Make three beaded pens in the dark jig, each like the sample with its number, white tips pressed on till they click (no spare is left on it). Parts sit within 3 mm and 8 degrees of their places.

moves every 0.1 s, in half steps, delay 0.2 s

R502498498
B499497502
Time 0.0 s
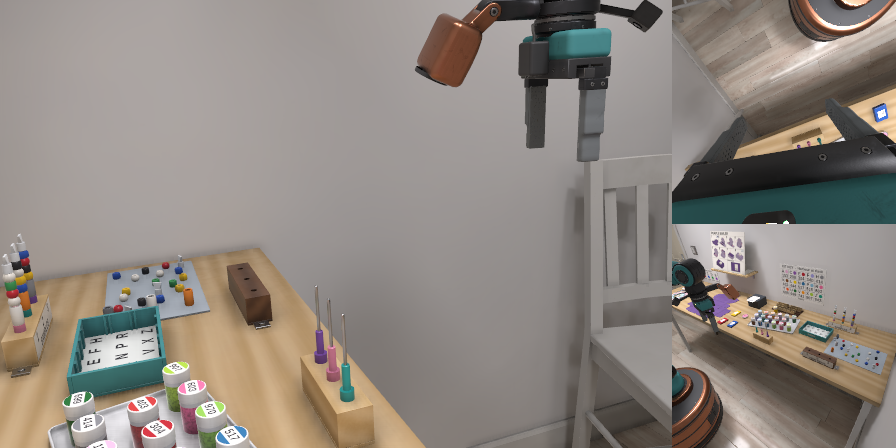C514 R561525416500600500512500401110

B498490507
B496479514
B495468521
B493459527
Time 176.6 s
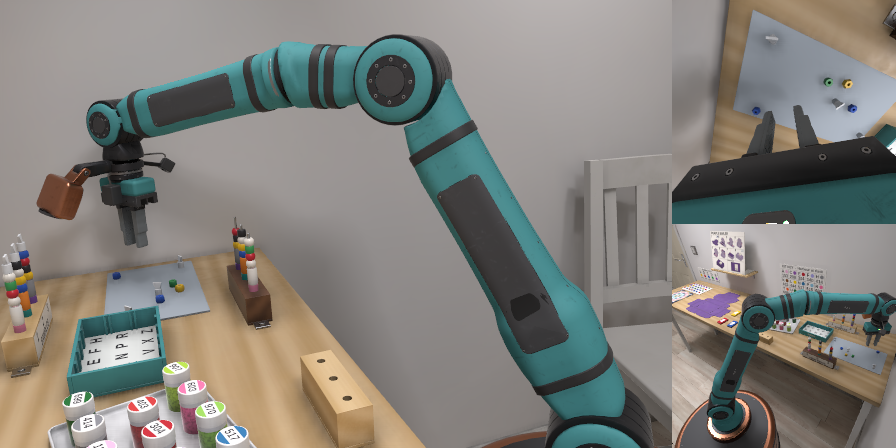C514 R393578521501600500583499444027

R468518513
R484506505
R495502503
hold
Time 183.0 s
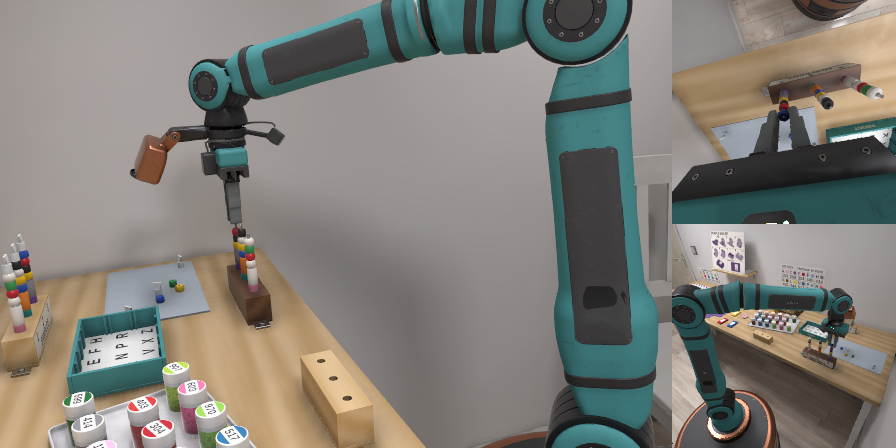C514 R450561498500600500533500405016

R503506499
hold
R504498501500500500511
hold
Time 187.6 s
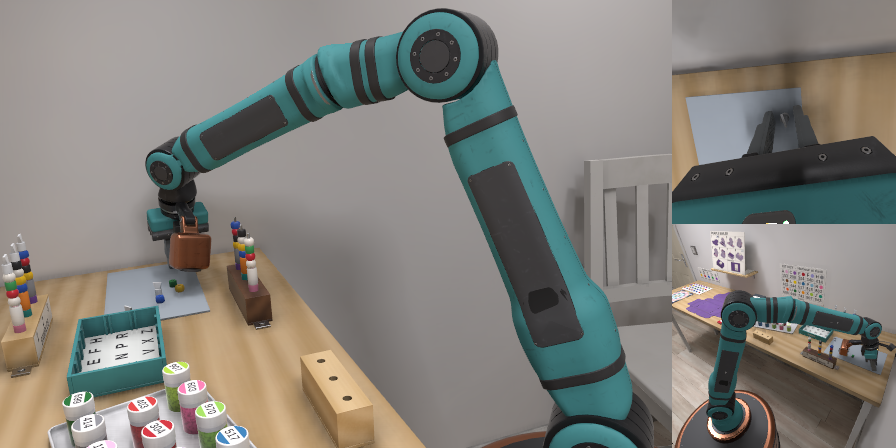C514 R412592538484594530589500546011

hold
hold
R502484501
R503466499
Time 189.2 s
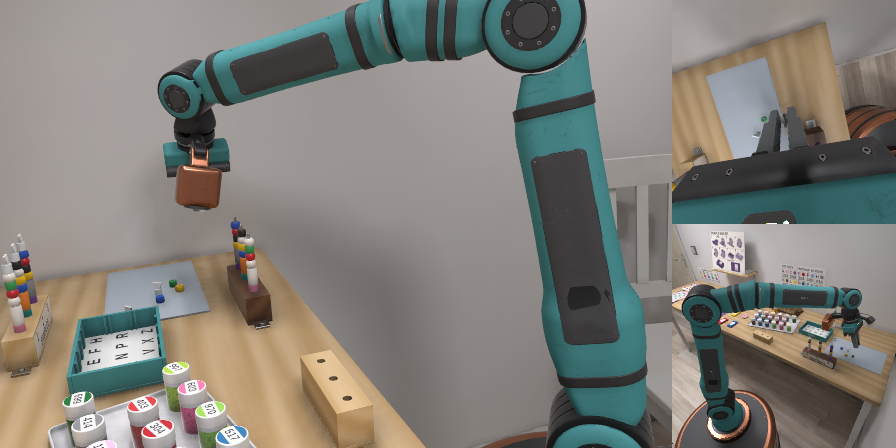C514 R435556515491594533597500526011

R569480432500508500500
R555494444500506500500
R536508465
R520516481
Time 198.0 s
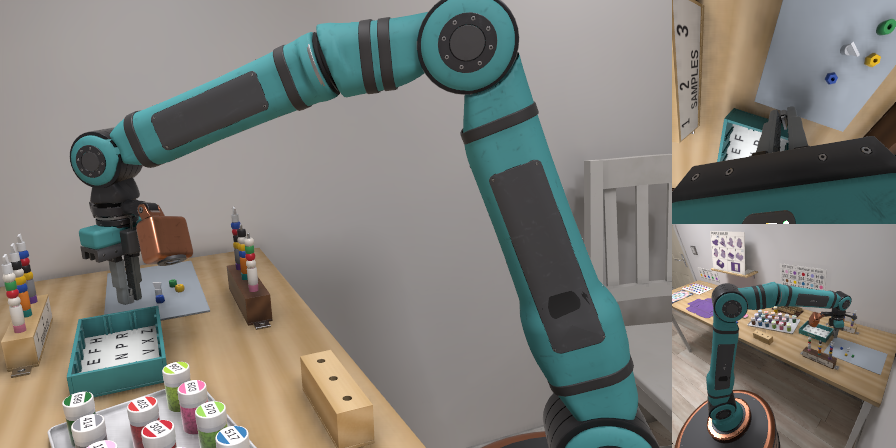C514 R411579470500600500562500578011

R603428498500542500500
R612440499500542500500
R616448497500540500500
R616452499500538500500
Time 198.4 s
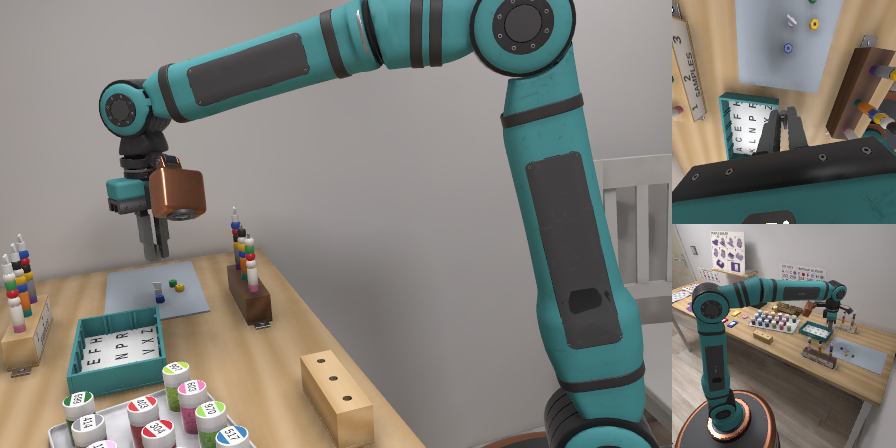C514 R428564470500600500581501559011

R614454500501536498500
R603464500501526498500
R588480499500516500500
R560500500
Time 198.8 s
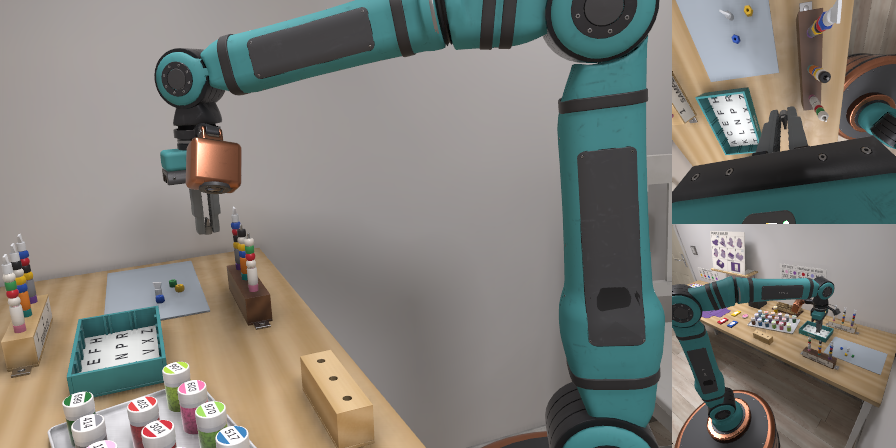C514 R450555470500600500593500537011

R536512500
R515512499
hold
hold
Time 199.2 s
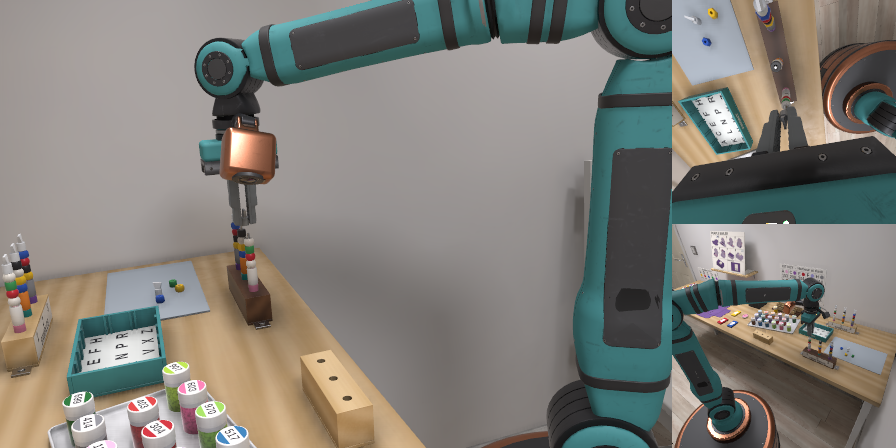C514 R460556470499600500594501533011

hold
R502498501
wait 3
R503502499
R504506499
R504510501
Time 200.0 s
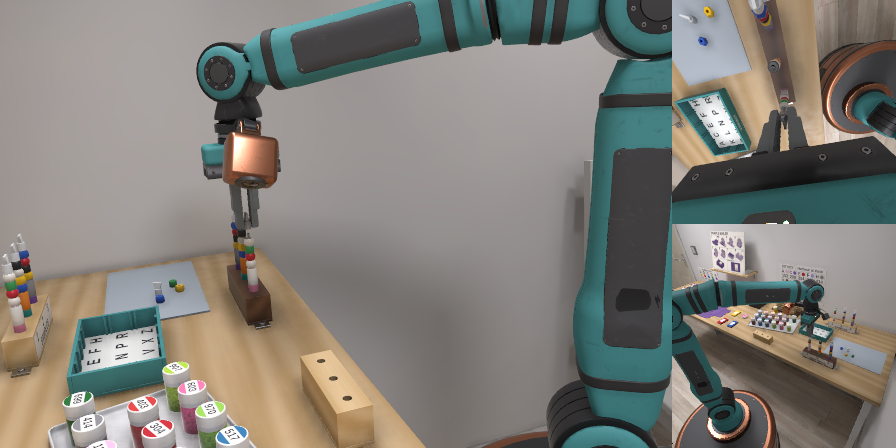C514 R460556470499600500594500533011

R502512501
R502512501
R503512499
R503516499
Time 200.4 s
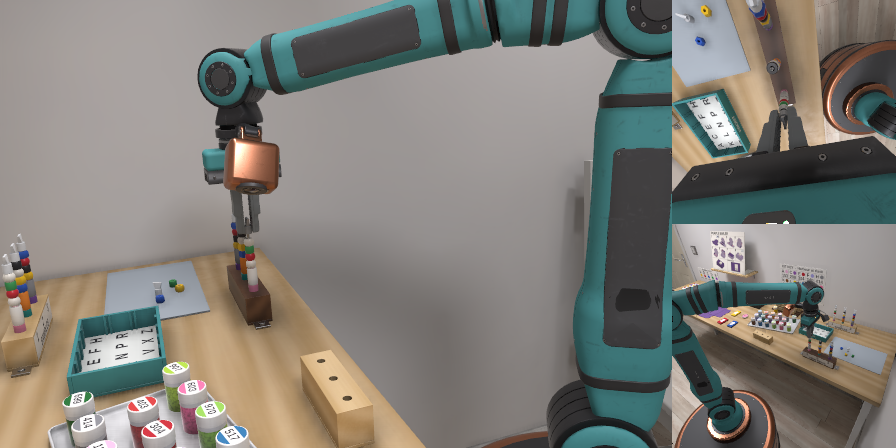C514 R460558470499600500594501533011

R503520499
R502520501
R502522501
R502516501
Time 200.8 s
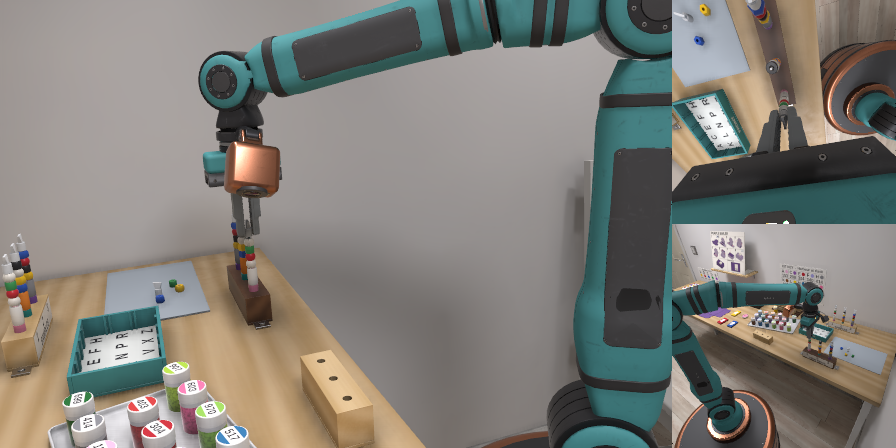C514 R460560470499600500594501533011

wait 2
R502508501
R502502501
R502494501
R503488499
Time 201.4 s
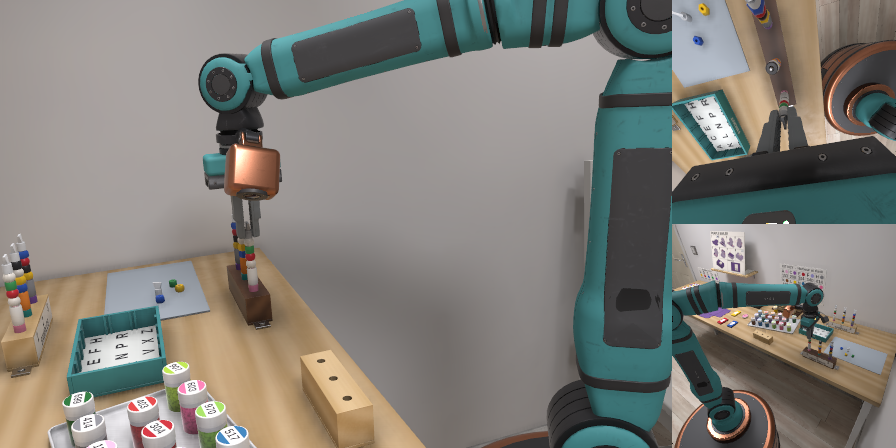C514 R460560470499600500594501533011

hold
R504492499
hold
hold
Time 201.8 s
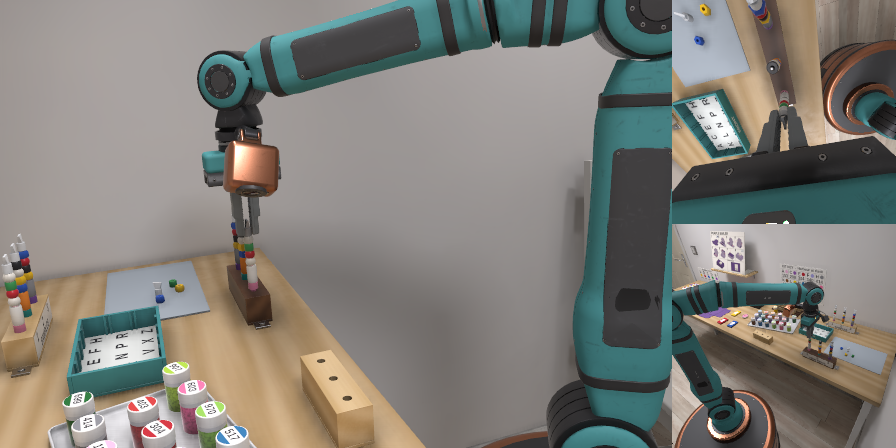C514 R460559470499600500594500533011

hold
R503500499
R503506499
hold
R502502501500500500516
hold
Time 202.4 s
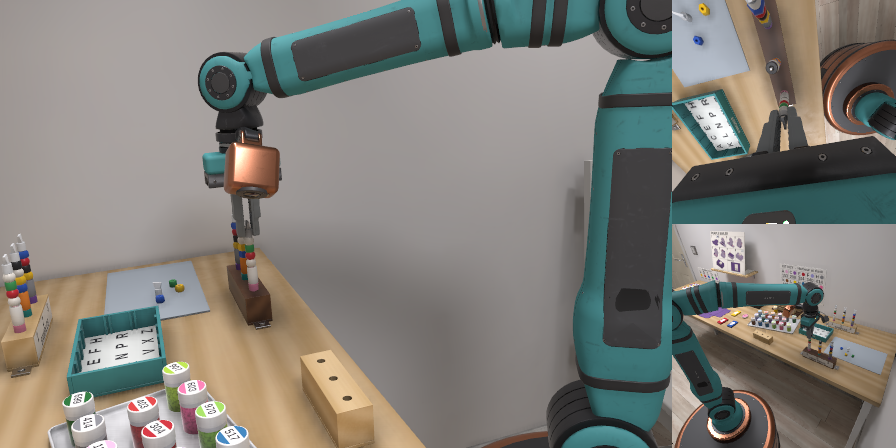C514 R460560470500600500594500533011

hold
hold
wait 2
R503480499500502500491
R502462501500504500500
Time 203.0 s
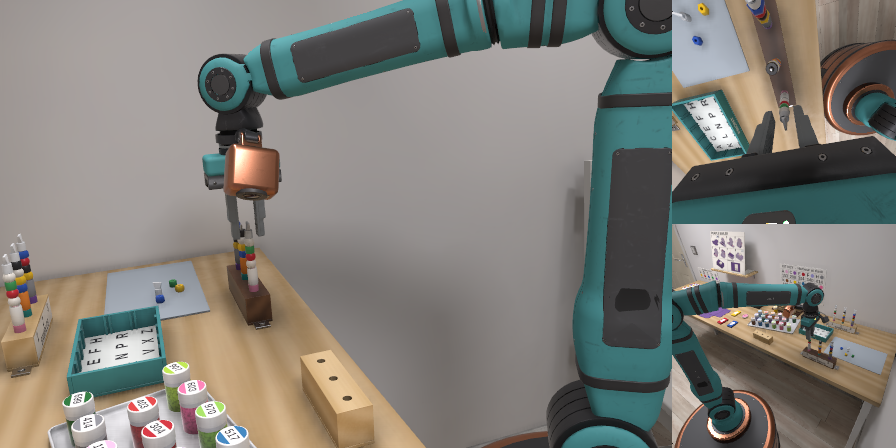C514 R460560470500600500594500533027

R497432503500516500500
R491416508500530500500
R477420514500544500500
R464442522500552500500
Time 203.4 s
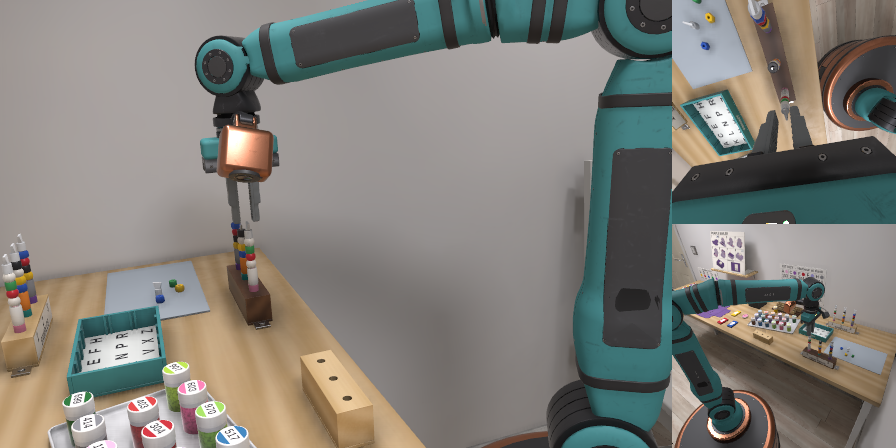C514 R459549471500600500597500524018

R448482530500562500500
R439516536500568500500
R439544538500572500500
R443556537500576500500
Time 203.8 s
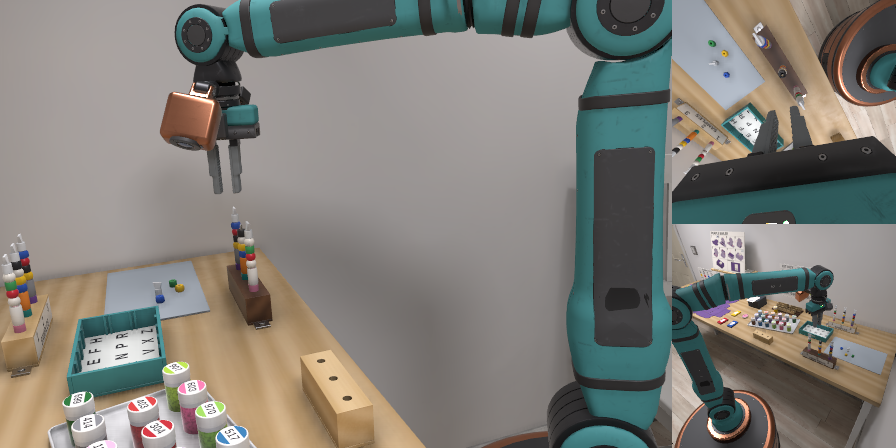C514 R450544476500600500599500485018

R447558534501576502500
R446558532501576502500
R447558531501576502500
R444558533501576502500
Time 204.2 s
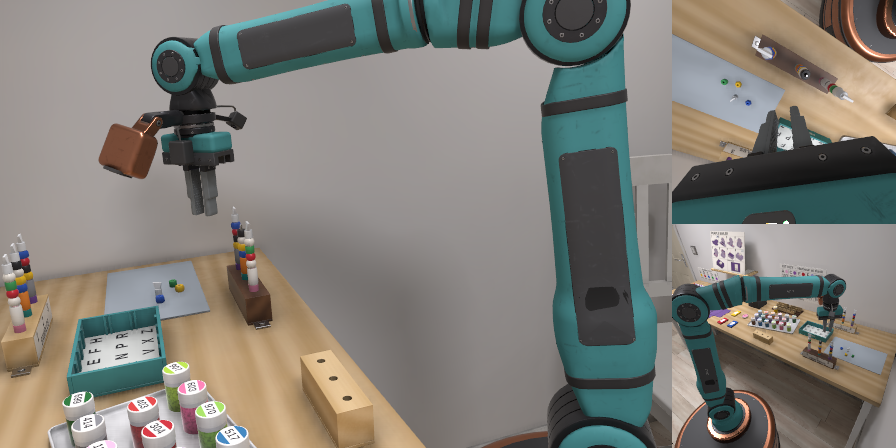C514 R439555483501600500579499439018

R443560534501576501500
R442562536502576501500
R441566537500576500500
R439566537500572500500
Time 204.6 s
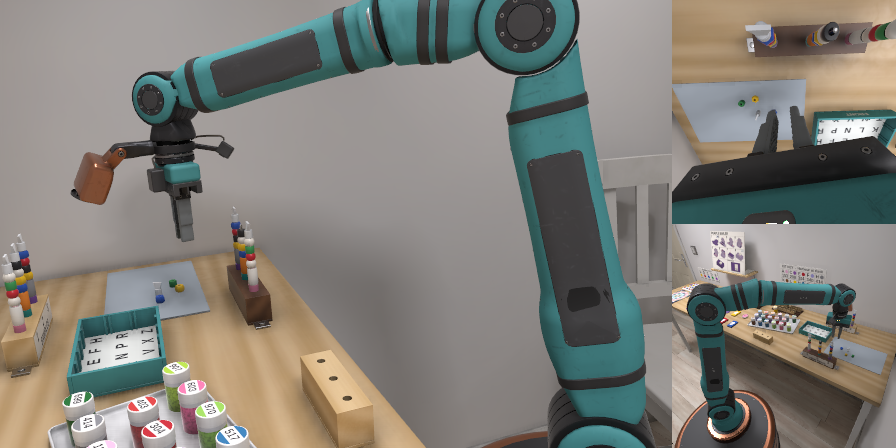C514 R427567489501600500539500408018

R442564535501556502500
R449556530502536502500
R462540524502518502500
R474526516
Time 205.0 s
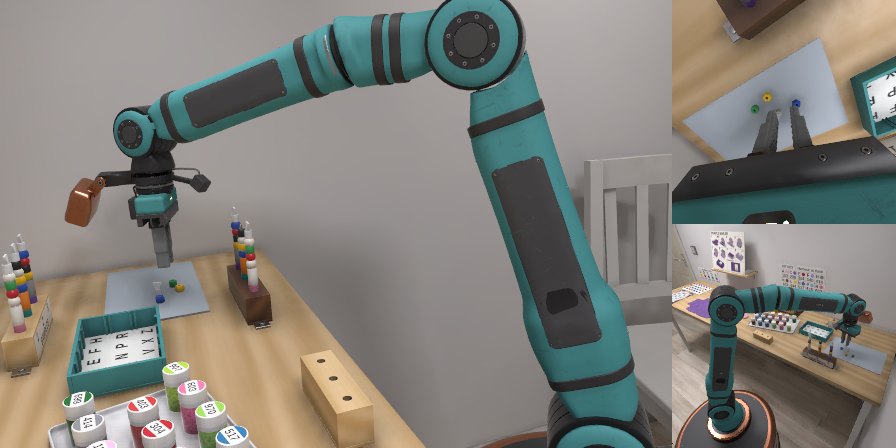C514 R416580496500600500501500400018

R488512508
hold
hold
hold
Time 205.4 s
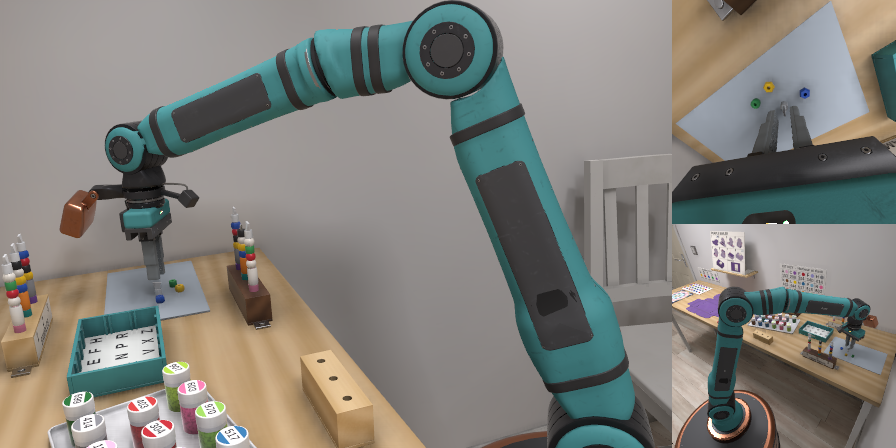C514 R412584498500600500498500400018

R502508500
R502518500500498500500
R502530500
R502532498
R502528498
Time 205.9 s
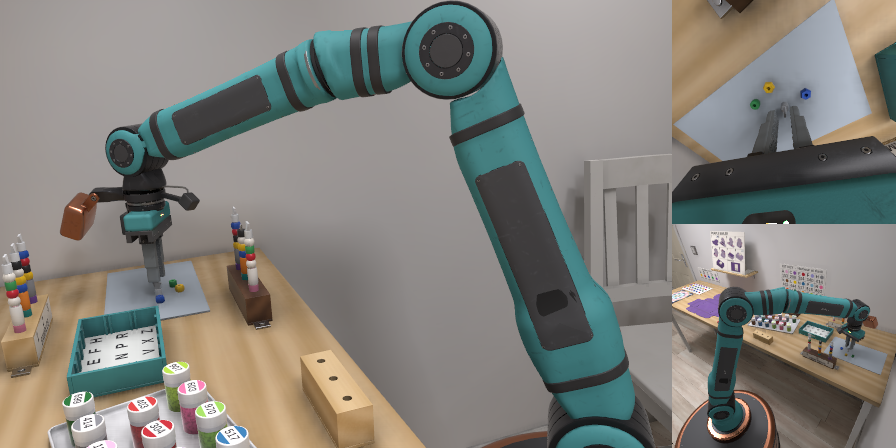C514 R412587498500600500499500400018

R502518500
R502508500
R502502500
hold
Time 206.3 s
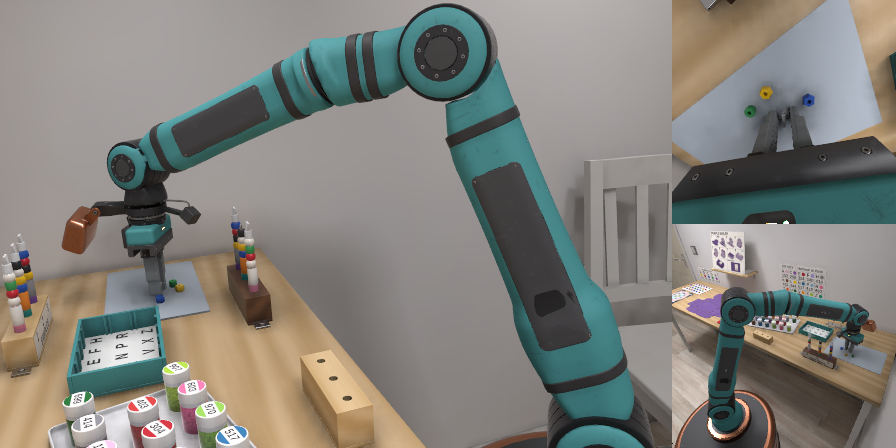C514 R412592498500600500499500400018

R502498500500500500482
hold
hold
hold
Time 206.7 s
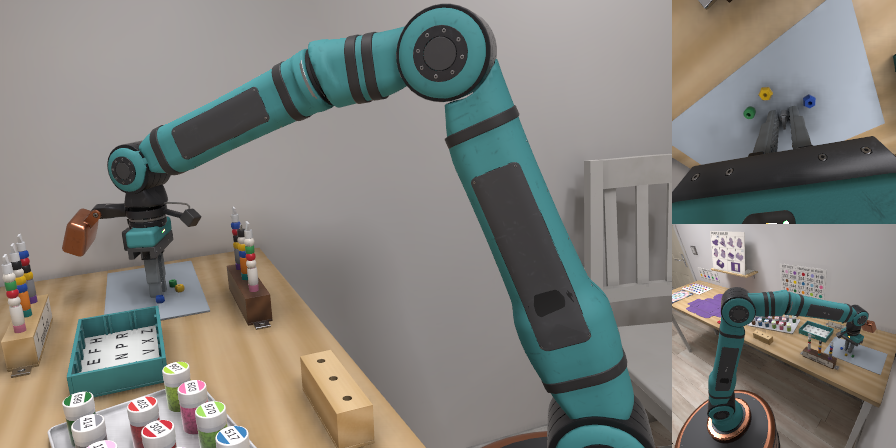C514 R412592498500600500499500400011

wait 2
R504482500
R506464498500502500500
R512436496500514502500
R522416494500530500500
R538402489500548500500
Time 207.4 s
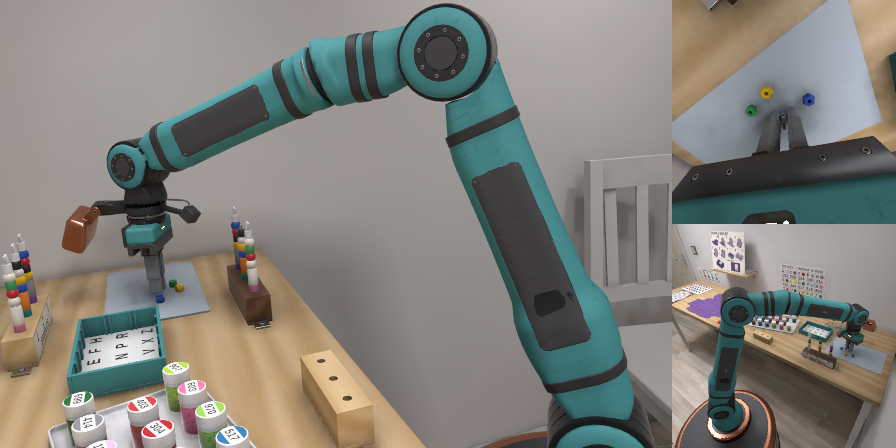C514 R413589498500600500498500400011

R555402483500562500500
R573410476500568500500
R584424475500572500500
R592438471500572500500
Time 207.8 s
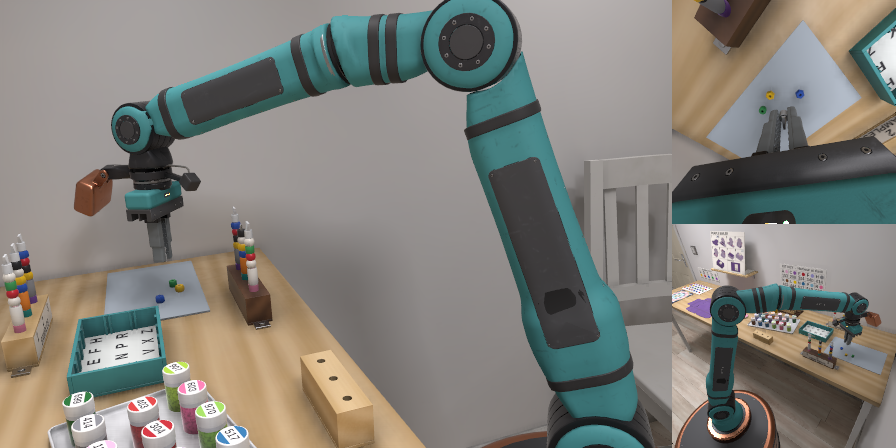C514 R420571496500600500466500406011

R597444468500572500500
R601448468499568498500
R599452470499562499500
R590466472501544498500
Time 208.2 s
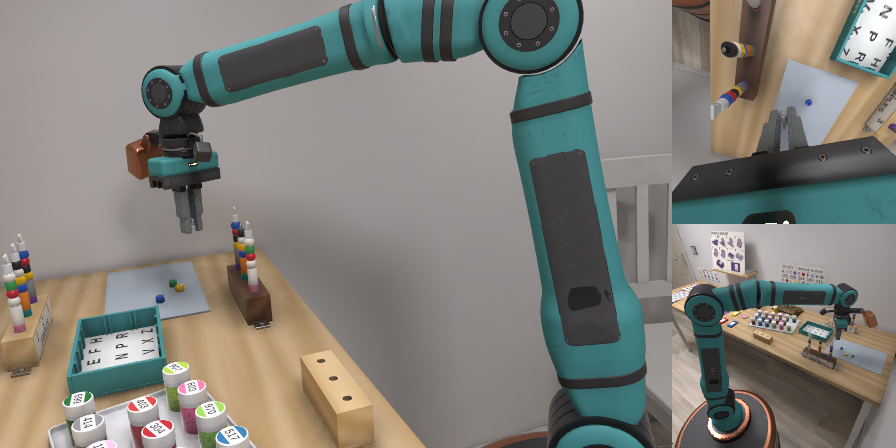C514 R437560490499600500426499433011

R575480477501524498500
R553498484
R529510493
R513512496
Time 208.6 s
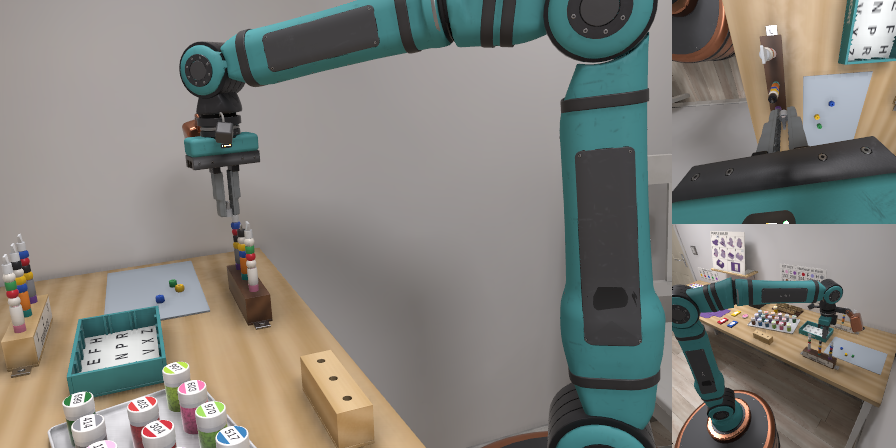C514 R453554485500600500411500454011

R505504498500500500500
hold
hold
hold
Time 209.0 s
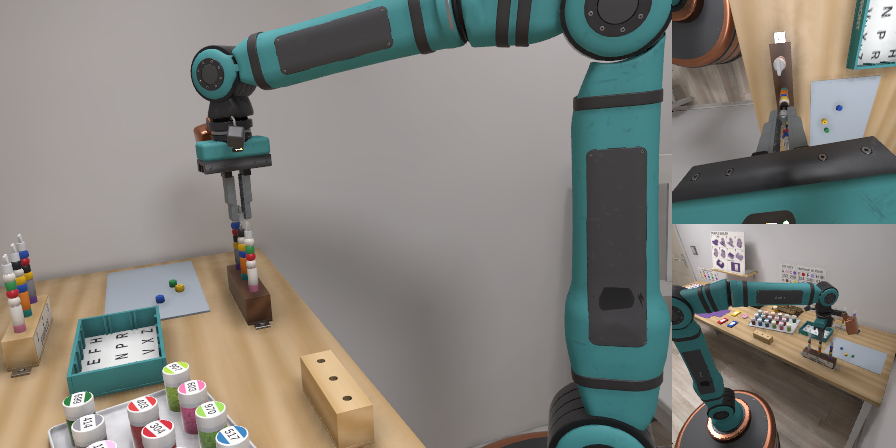C514 R455556484500600500411500454011

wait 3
R502504501
R500508500
R500512500
R501510498
R503512499
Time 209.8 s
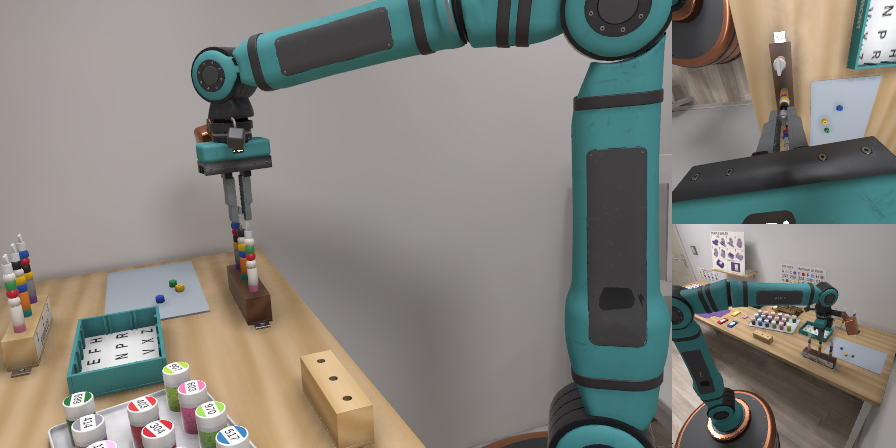C514 R455557484500600500411500454011

R503512499
R502516501
R502518501
R503520499
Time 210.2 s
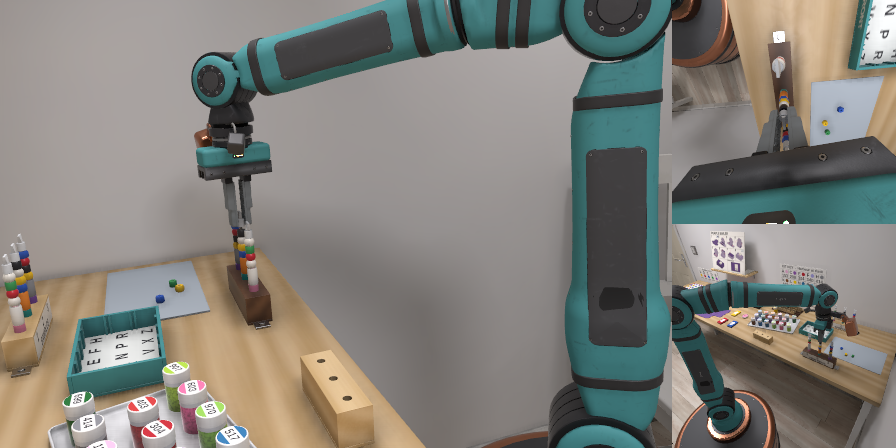C514 R455559484500600500411500454011

R503518499
hold
hold
R502510501
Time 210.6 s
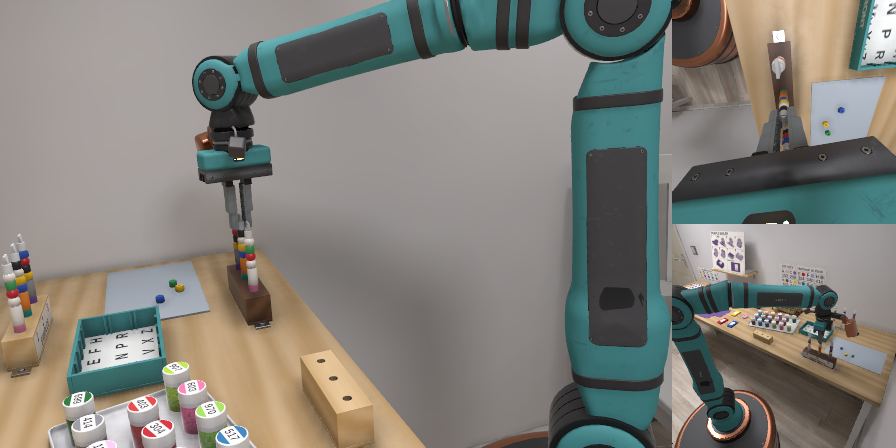C514 R455560484500600500411500454011

R502502501
R503496499
R503490499
R504488500
hold
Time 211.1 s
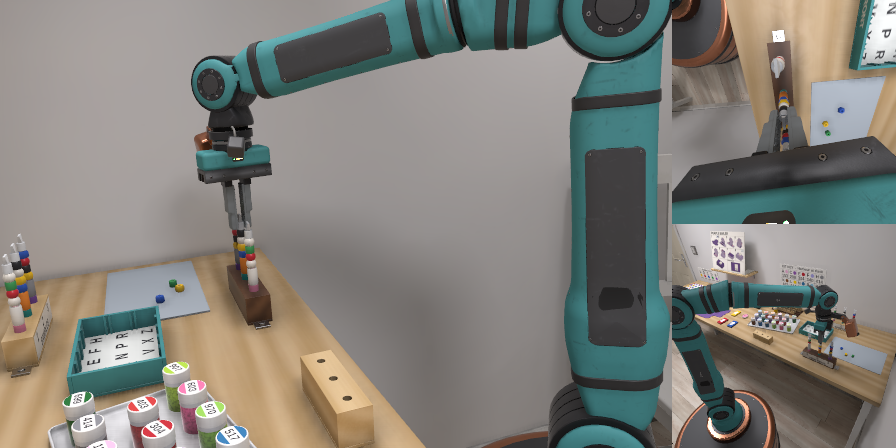C514 R455560484500600500411500454011

hold
hold
R503502499
R503506499
hold
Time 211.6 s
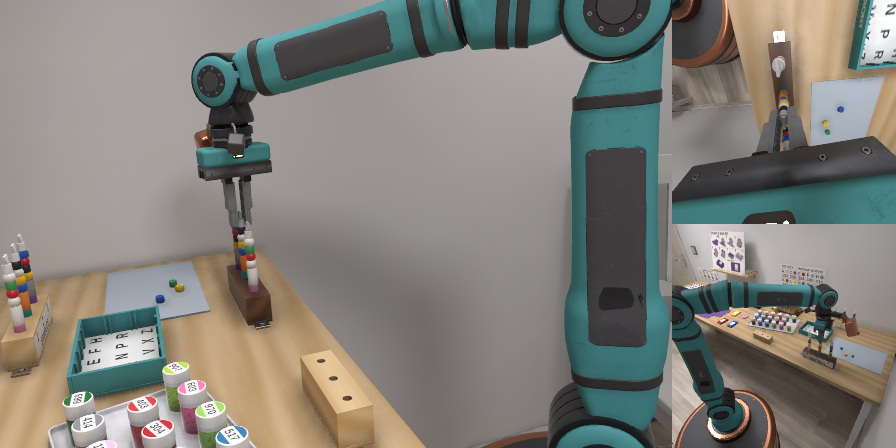C514 R455559484500600500411500454011

R503500499500500500516
R503498499
hold
hold
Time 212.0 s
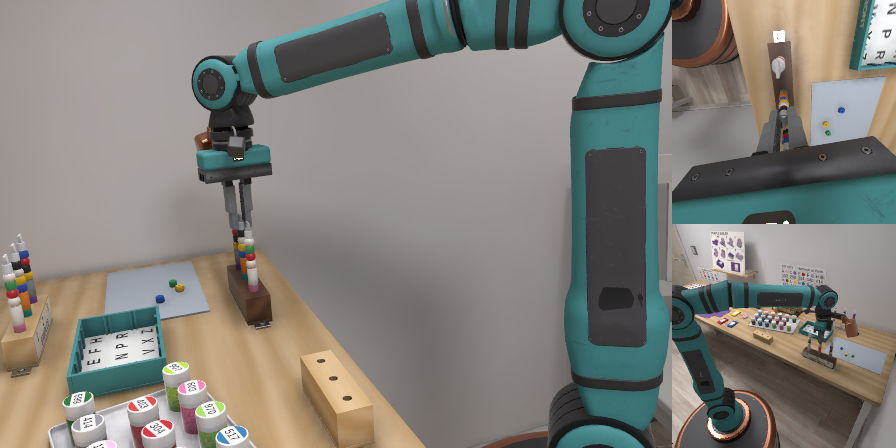C514 R455560484500600500411500454023

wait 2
R502482501499500502540
R502462501499500502540
R503432499500500500540
R503412499500500500532
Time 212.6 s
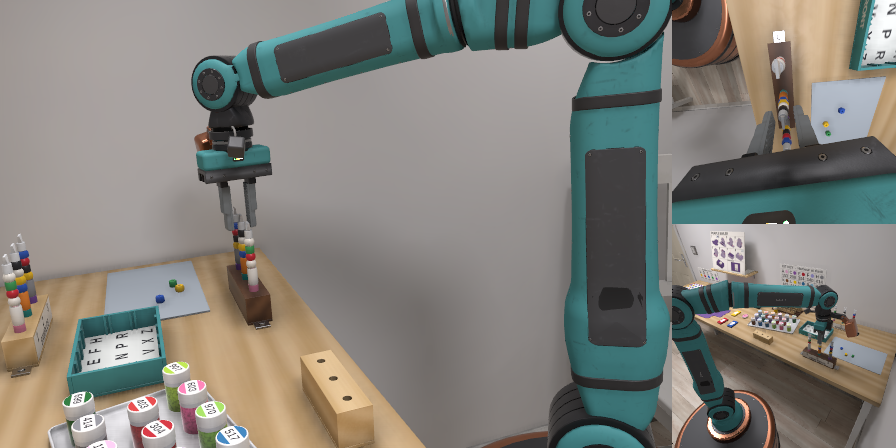C514 R455558484500600500411500454037

R503404499
R504412500
R504432500
R503454499
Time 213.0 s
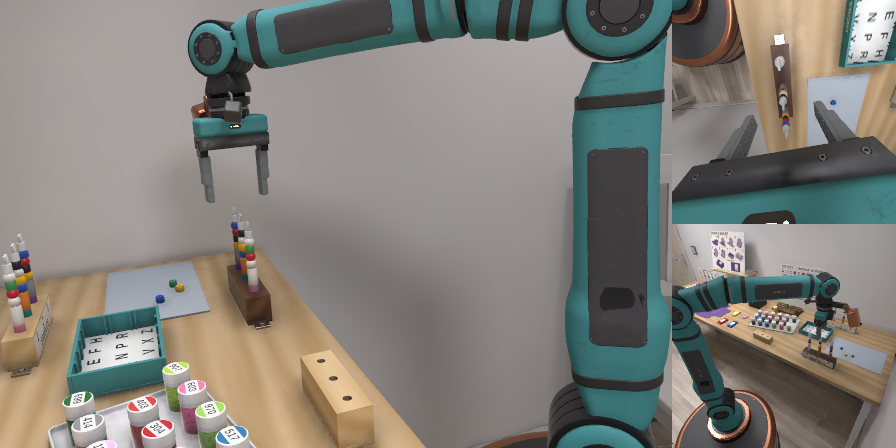C514 R455543484500600500411500454080

R503476499
hold
hold
hold
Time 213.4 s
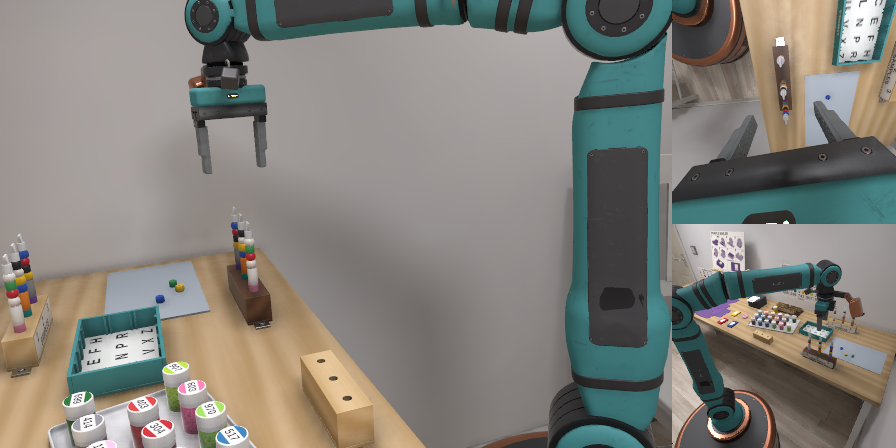C514 R455535484500600500411500454080

hold
hold
hold
hold
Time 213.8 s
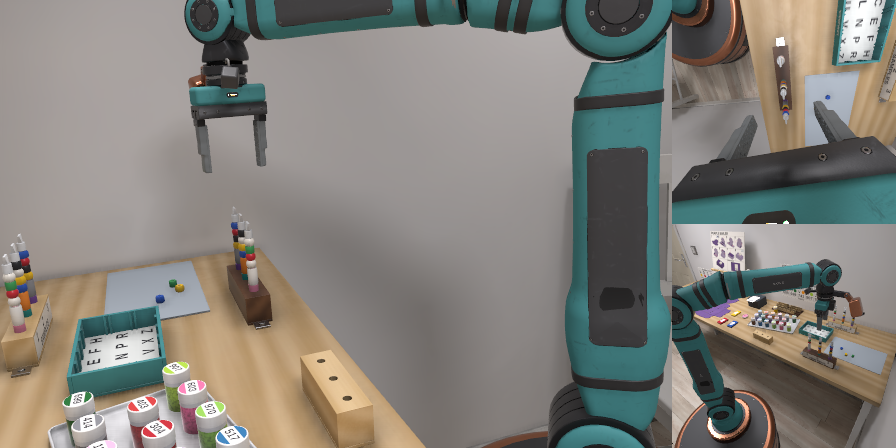C514 R455535484500600500411500454080

hold
hold
hold
hold
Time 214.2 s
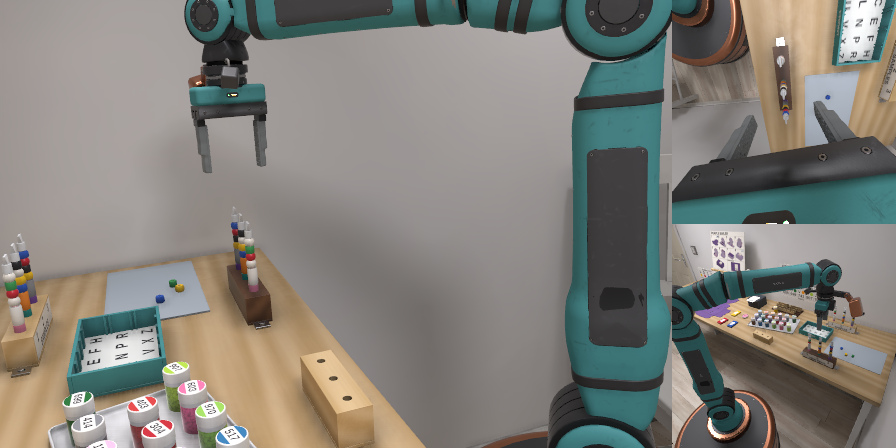C514 R455535484500600500411500454080

done
